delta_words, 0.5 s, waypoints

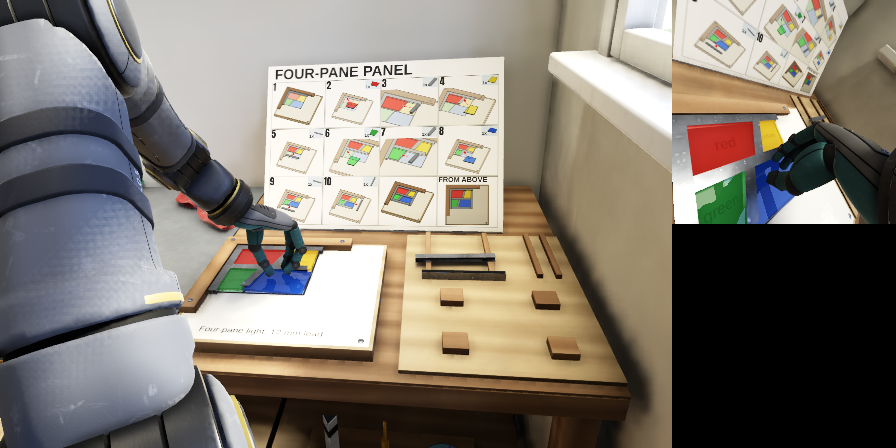R -109 372 632, 0 100 0, 93 0 36, 11, tips 13 27 105, 20 51 106, 5 51 105. Base. Camera 1269, -3 44 90, 100 7 0

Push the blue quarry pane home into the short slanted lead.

R right 6 down 3 near 23 tipaway 0 open 1t500499500i500500500m500500500 B500500500
